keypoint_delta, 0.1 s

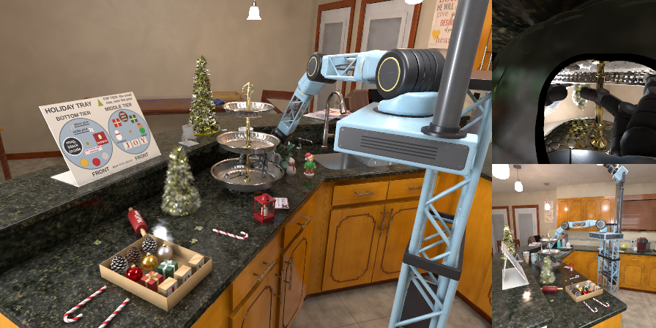R 1 585 1547, -72 42 -55, 60 -2 -80, 20, tips 0 -23 158, 30 124 158, 0 20 160, -30 124 157. Base. Camera 681, 1 35 94, 100 -1 0

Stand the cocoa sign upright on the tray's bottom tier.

R500500500497500504503500496t500500500i500501500m500500500r500501499 B500500500
